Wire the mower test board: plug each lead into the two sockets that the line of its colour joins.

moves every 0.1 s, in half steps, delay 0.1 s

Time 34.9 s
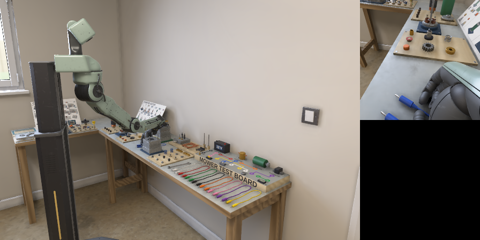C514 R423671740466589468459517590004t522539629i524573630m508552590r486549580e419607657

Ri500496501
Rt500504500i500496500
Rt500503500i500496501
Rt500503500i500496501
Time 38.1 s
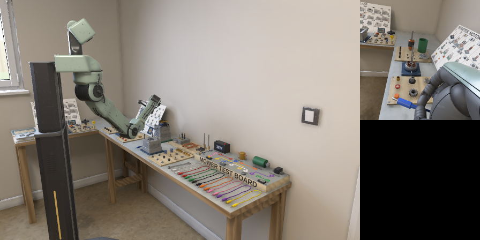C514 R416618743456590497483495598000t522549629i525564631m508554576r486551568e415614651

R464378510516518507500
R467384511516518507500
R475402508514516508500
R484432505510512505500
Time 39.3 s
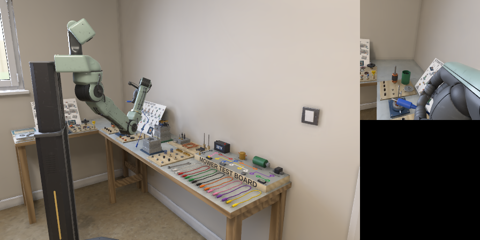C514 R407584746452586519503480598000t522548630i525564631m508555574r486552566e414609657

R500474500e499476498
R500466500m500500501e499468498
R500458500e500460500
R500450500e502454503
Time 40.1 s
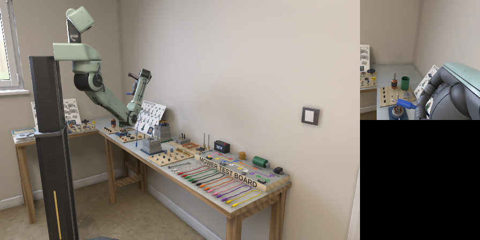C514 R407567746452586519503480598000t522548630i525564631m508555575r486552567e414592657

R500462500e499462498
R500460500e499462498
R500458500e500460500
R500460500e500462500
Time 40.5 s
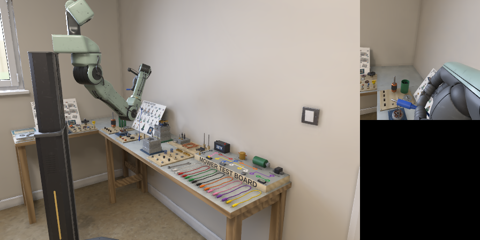C514 R407558746452586519503480598000t522548630i525564631m508555575r486552567e414583657

R500462500e499464498
R502460499e499462498
R502460499e501462497
R500460500e499462498
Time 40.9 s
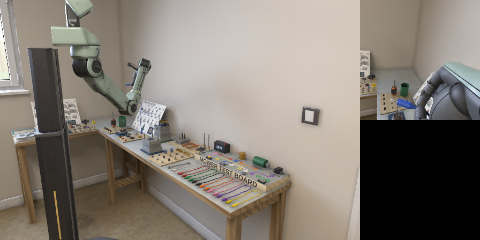C514 R407549746452586519503480598000t522548630i525564631m508555575r486552567e414574657

R500460500e499462498
R500458500e499460498
R500458500e499460498
R499458498e500460500
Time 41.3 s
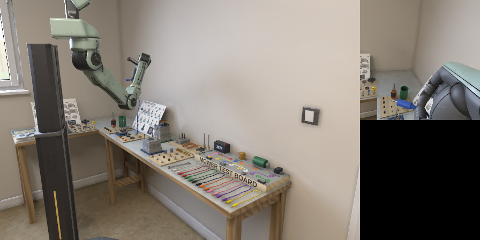C514 R407539746452586519503480598000t522548630i525564631m508555575r486552567e414565657

R499462498e499464498
R500462500e499462498
R500458500e500460500
R500458500e500462500
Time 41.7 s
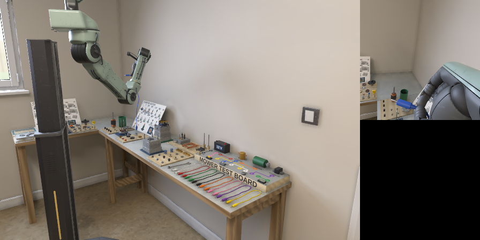C514 R407531746452586519503480598000t522548630i525564631m508555575r486552567e414556657

R500466500e500466496
R502476499e498472492
R502488499e499486494
hold
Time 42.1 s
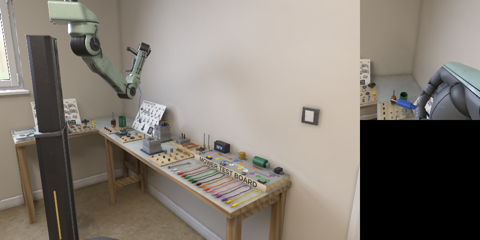C514 R407525746452586519503480598000t522548630i525564631m508555575r486552567e414550656

hold
hold
hold
hold
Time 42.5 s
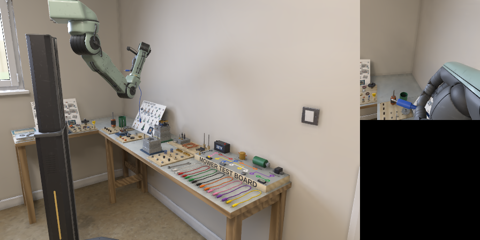C514 R407525746452586519503480598000t522548630i525564631m508555575r486552567e414550657

R499498498
hold
hold
hold
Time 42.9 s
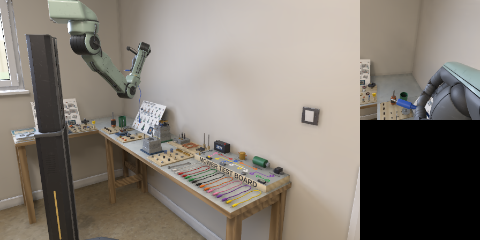C514 R407525746452586519503480598000t522548630i525564631m508555575r486552567e414550657

hold
hold
hold
hold
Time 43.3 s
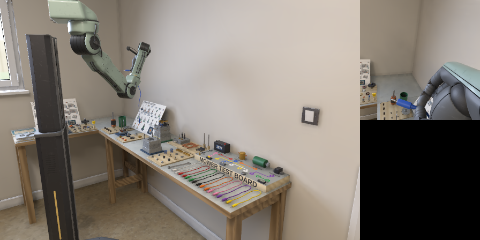C514 R407525746452586519503480598000t522548630i525564631m508555575r486552567e414550657

hold
hold
hold
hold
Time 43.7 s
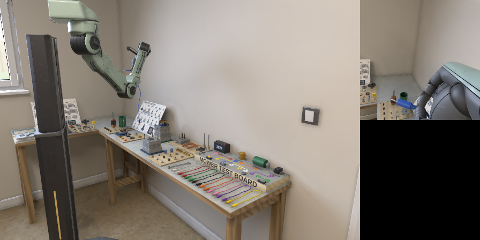C514 R407525746452586519503480598000t522548630i525564631m508555575r486552567e414550657

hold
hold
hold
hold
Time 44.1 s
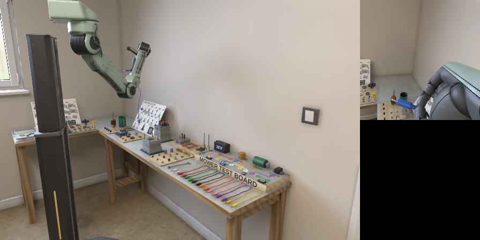C514 R407525746452586519503480598000t522548630i525564631m508555575r486552567e414550657

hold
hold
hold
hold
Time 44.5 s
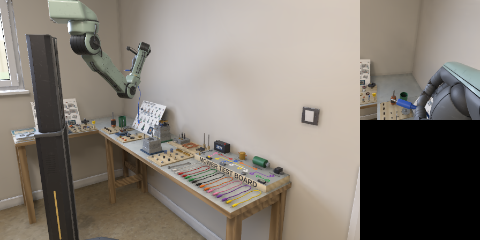C514 R407525746452586519503480598000t522548630i525564631m508555575r486552567e414550657

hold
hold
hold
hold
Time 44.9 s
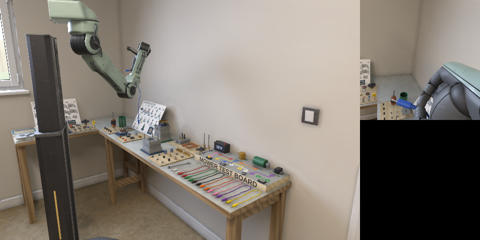C514 R407525746452586519503480598000t522548630i525564631m508555575r486552567e414550657

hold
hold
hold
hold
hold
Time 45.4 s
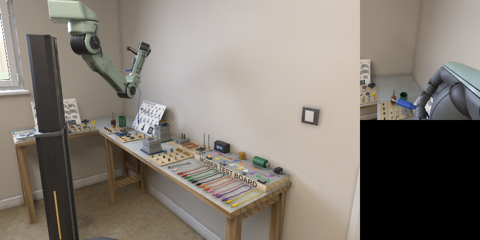C514 R407525746452586519503480598000t522548630i525564631m508555575r486552567e414550657

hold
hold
B500500498
B500500494
B500500489
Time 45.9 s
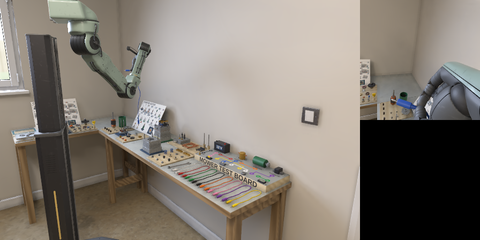C514 R408525746452586519503480598000t522548630i525564631m508555575r486552567e415550656

B500500484
B500500479
B500500474
R502498499 B500500470
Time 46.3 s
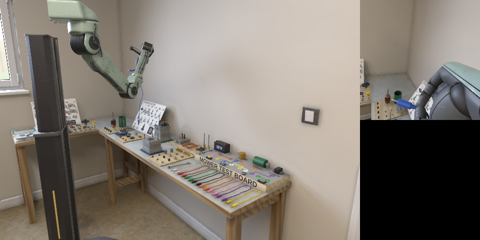C514 R418525743454586522509480597000t522548630i525564631m508555575r486552567e419550653

B500500465
R502500499 B500500461
B500500457
B500500453
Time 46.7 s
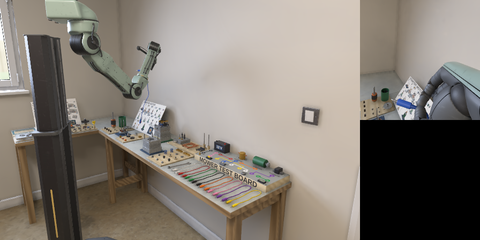C514 R437525735457586528521480596000t522548630i525564631m508555575r486552567e427550645

B500500449
B500500446
R501500497 B500500443
B500500440
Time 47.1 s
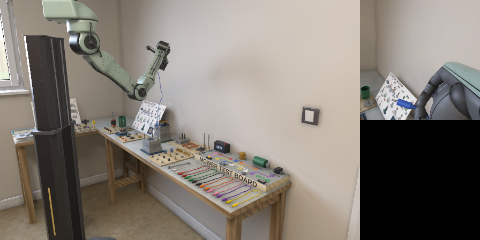C514 R461525720462586535536480591000t522548630i525564631m508555575r486552567e437550634

B500500437
B500500436
R500498500502502499500 B500500434
B500500433
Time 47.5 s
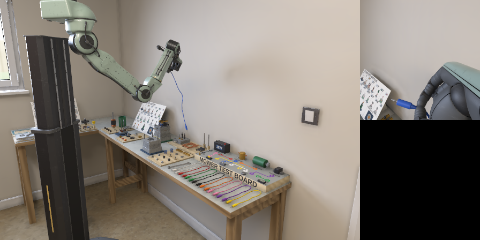C514 R487525698470586542554479582000t522548630i525564631m508555575r486552567e445550618

R499498498500500500500 B500500431
B500500430
B500500430
R500500500 B500500431
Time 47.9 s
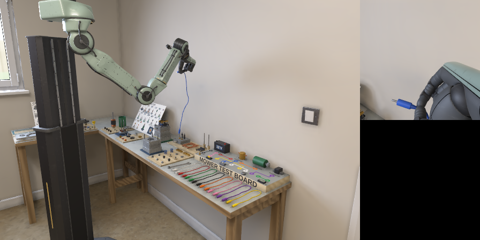C514 R509524668479586547570479568000t522548630i525564631m508555575r486552567e451550599

B500500431
B500500432
B500500433
B500500435
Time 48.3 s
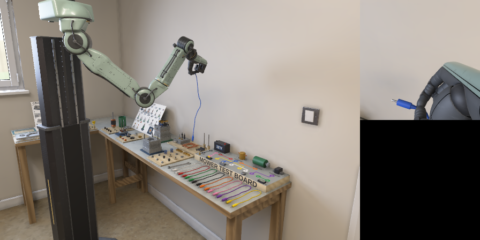C514 R523525635490586551583479552000t522548630i525564631m508555575r486552567e453550580

B500500437
B500500439
B500500441
B500500444
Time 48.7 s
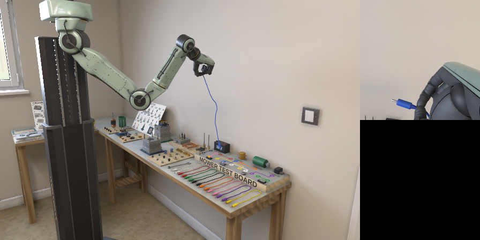C514 R531525603500586552591479535000t522548630i525564631m508555575r486552567e450550562

B500500448
B500500451
B500500454
B500500459
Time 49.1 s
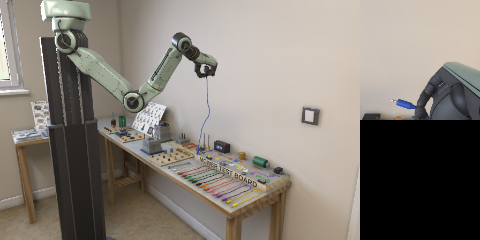C514 R532525577508586551596479520000t522548630i525564631m508555575r486552567e446550549

R499500503 B500500463
R499500503 B500500467
B500500472
B500500477
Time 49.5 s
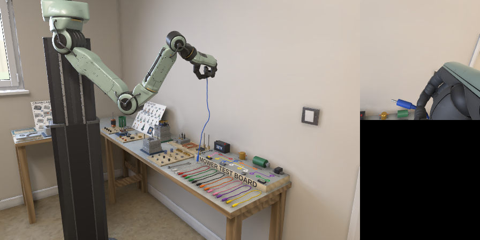C514 R530525560513586550597479510000t522548630i525564631m508555575r486552567e442550540

B500500482
R499500503 B500500487
B500500491
hold
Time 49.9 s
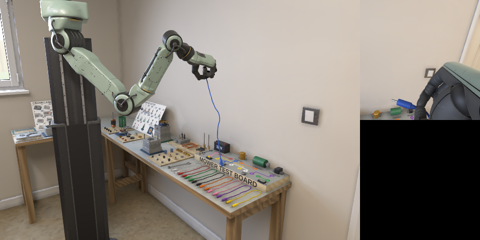C514 R529525552515586550598479506000t522548630i525564631m508555575r486552567e440551537

hold
hold
R500498500 B501500502
B502500503
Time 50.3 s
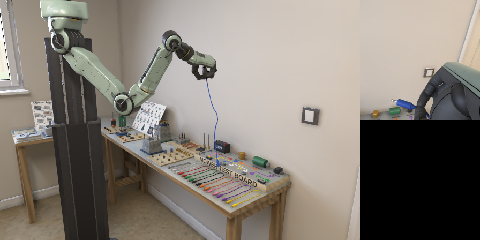C514 R529525552515586549598479506000t522548630i525564631m508555575r486552567e441550537

B502500504
B502500504
R500500500 B503500504
B503500504
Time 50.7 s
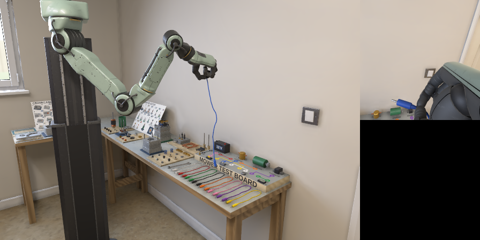C514 R530524553515586550598479507000t522548630i525564631m508555575r486552567e441550537

B503500505
B504500506
B504500506
B504500506
